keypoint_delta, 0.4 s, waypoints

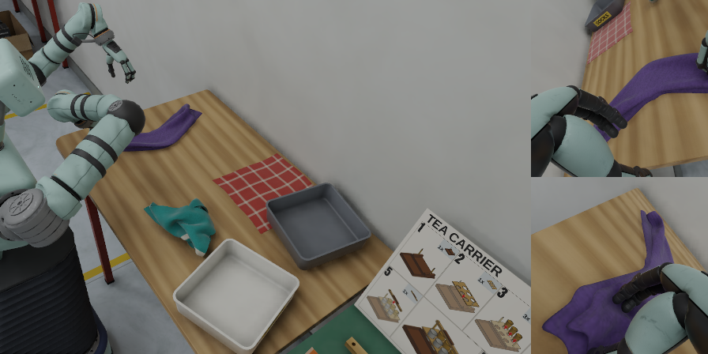R -421 950 1127, 1 100 1, 80 -1 60, 50, tips 13 8 105, 18 71 106, 4 71 105. L -400 822 1305, 0 100 0, -91 0 41, 45, tips 13 -10 105, 18 -68 105, 3 -68 105. Base. Camera 1784, 7 68 73, 100 -10 0

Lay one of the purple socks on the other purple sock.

R501505501514499510480500485t500506500i500496500m500494500 L500500501505500497496500501t499500500i500500500 B500500500
